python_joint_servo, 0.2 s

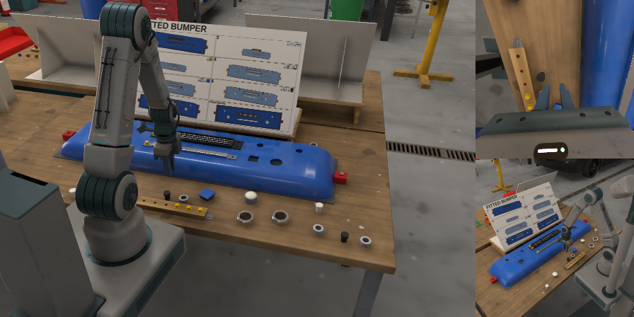R joints -10 27 4 130 -4 23 -82, 428 85 96, 0 0 -100, 99 16 0, 20. Torso joints 577. Base. Camera -457 -559 890, 75 33 -57, 41 -91 0
arm.servo_j([-0.169, 0.467, 0.067, 2.270, -0.078, 0.405, -1.428])
arm.gripper.move(0.020)
torso.move(0.577)
base.move(0.000, 0.000, 0.000)

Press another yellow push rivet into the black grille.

arm.servo_j([-0.094, 0.424, 0.066, 2.412, -0.097, 0.311, -1.482])
